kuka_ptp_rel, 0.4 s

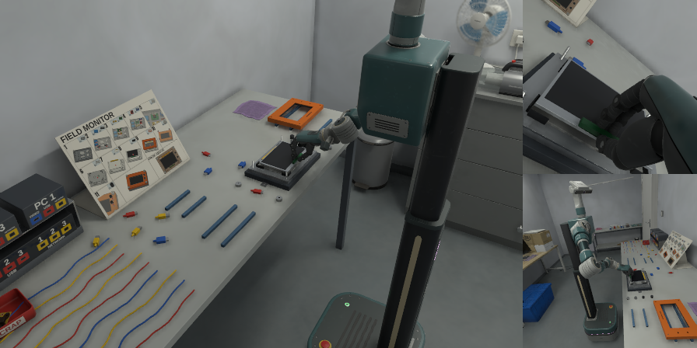R joints 32 58 -92 127 -28 -72 101, 390 -143 866, 33 0 -94, 94 -1 33, 4, tips 16 37 124, 24 56 126, 6 57 125, -10 43 56, -22 42 51. Torso joints 802. Base. Camera -195 1072 1715, 43 -70 -57, -86 -51 -2

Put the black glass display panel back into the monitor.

PTP_REL {A1 0.10, A2 0.11, A3 0.39, A4 -0.37, A5 1.38, A6 0.81, A7 0.54}
GRIP(0.0)
